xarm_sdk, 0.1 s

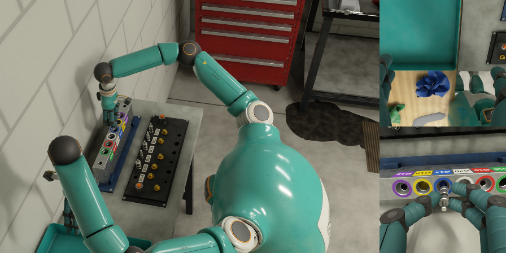R 592 -211 153, -1 1 -100, -5 100 1, 10, tips 0 -11 144, 12 19 146, -12 13 144. L 469 257 335, 0 0 -100, 0 -100 0, 126, tips 0 75 145, 12 -74 147, -12 -74 147. Base. Camera 42 757 1305, 17 -65 -74, -97 -24 -1
right.set_servo_cartesian([591.9, -211.2, 153.0, 179.5, -0.3, -176.9])
right.set_gripper_position(67)
right.move_thumb(0.0, -10.9, 144.5)
right.move_index(11.5, 18.9, 146.3)
right.move_middle(-11.5, 13.2, 144.4)
left.set_servo_cartesian([468.8, 256.8, 334.8, 179.9, -0.1, 0.0])
left.set_gripper_position(850)
left.move_thumb(0.0, 75.1, 145.4)
left.move_index(11.5, -74.1, 146.5)
left.move_middle(-11.5, -74.1, 146.5)
base.move(0.0, 0.0, 0.0)

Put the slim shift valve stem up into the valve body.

right.set_servo_cartesian([591.3, -210.7, 143.0, 180.9, -0.5, -176.9])
right.set_gripper_position(0)
right.move_thumb(0.0, -7.0, 142.8)
right.move_index(11.5, 18.8, 146.4)
right.move_middle(-11.5, 7.0, 142.3)
left.set_servo_cartesian([468.8, 256.9, 334.7, 179.9, -0.1, 0.0])
base.move(0.1, -0.1, 0.0)
